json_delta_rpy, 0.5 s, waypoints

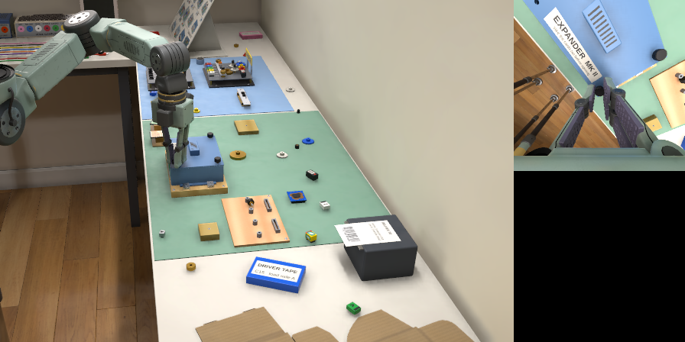R 629 -29 871, 1 0 -100, 83 -56 0, 13. Base. Camera 542 -1400 1578, 18 86 -48, 98 -19 2

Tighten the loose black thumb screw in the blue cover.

{"arm": {"position": {"x": -0.2, "y": 0.1, "z": 0.7}, "rotation": {"roll": 0.2, "pitch": 0.1, "yaw": -63.4}, "grip": 0.07}, "base": {"forward": 0.0, "left": -0.1, "turn_left": 0.0}}
